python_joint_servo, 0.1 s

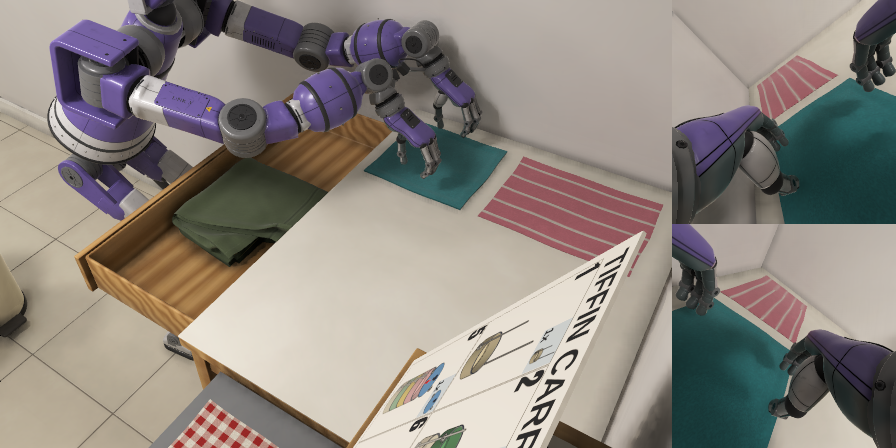R joints 109 4 -67 58 32 -83 63, 706 -3 878, 2 -1 -100, 97 -26 3, 48, tips 14 16 124, 21 78 125, 4 78 126, -13 79 122. L joints 99 11 -23 50 31 -73 -4, 753 161 877, 3 -1 -100, -96 26 -3, 48, tips 14 -15 124, 21 -78 125, 4 -79 126, -13 -79 122. Torso joints 327. Base. Camera 938 -1114 1744, -26 68 -68, 94 34 -3
right.servo_j([1.908, 0.068, -1.165, 1.016, 0.556, -1.451, 1.100])
right.gripper.move(0.048)
right.move_thumb(0.014, 0.016, 0.124)
right.move_index(0.021, 0.078, 0.125)
right.move_middle(0.004, 0.078, 0.126)
right.move_ring(-0.013, 0.079, 0.122)
left.servo_j([1.722, 0.198, -0.405, 0.880, 0.538, -1.267, -0.077])
left.gripper.move(0.048)
left.move_thumb(0.014, -0.015, 0.124)
left.move_index(0.021, -0.078, 0.125)
left.move_middle(0.004, -0.079, 0.126)
left.move_ring(-0.013, -0.079, 0.122)
torso.move(0.327)
base.move(0.000, 0.000, 0.000)

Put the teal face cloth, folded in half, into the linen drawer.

right.servo_j([1.895, 0.033, -1.170, 0.945, 0.544, -1.416, 1.099])
right.gripper.move(0.047)
right.move_thumb(0.015, 0.015, 0.124)
left.servo_j([1.732, 0.192, -0.406, 0.808, 0.547, -1.234, -0.118])
left.move_thumb(0.015, -0.016, 0.124)
left.move_ring(-0.013, -0.078, 0.122)
